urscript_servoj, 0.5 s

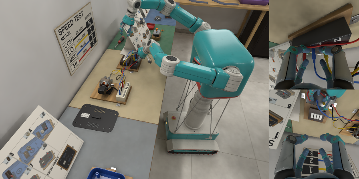R joints 118 45 -85 57 101 -90 -9, 631 -201 267, 32 -2 -95, 66 72 20, 46, tips 0 -30 123, 30 0 123, 0 29 123, -30 0 123. L joints 103 9 -83 71 62 -52 8, 550 -184 74, 55 -43 -72, 11 89 -45, 43, tips 0 25 121, 24 0 120, 0 -31 123, -32 0 123. Torso joints 306. Base. Camera 529 920 823, 2 -70 -71, -100 -3 -1
servoj([2.0590, 0.7873, -1.4886, 1.0024, 1.7698, -1.5640, -0.1519]) # right
rq_move(162) # right
set_thumb([0.000, -0.030, 0.123]) # right
set_index([0.030, 0.000, 0.123]) # right
set_middle([0.000, 0.029, 0.123]) # right
set_ring([-0.030, 0.000, 0.123]) # right
servoj([1.8057, 0.1632, -1.4468, 1.2347, 1.0775, -0.9118, 0.1405]) # left
rq_move(168) # left
set_thumb([0.000, 0.025, 0.121]) # left
set_index([0.024, 0.000, 0.120]) # left
set_middle([0.000, -0.031, 0.123]) # left
set_ring([-0.032, 0.000, 0.123]) # left
set_torso([0.306])
set_base([0.000, 0.000, 0.0000])

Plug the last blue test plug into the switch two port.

servoj([2.0596, 0.7881, -1.4885, 1.0038, 1.7698, -1.5644, -0.1513]) # right
set_middle([0.000, 0.030, 0.123]) # right
servoj([1.8187, 0.1933, -1.4391, 1.2946, 1.0758, -0.9403, 0.1654]) # left
rq_move(192) # left
set_thumb([0.000, 0.021, 0.120]) # left
set_index([0.020, 0.000, 0.119]) # left
set_middle([0.000, -0.019, 0.119]) # left
set_ring([-0.019, 0.000, 0.119]) # left
set_base([0.000, 0.000, 0.0001])
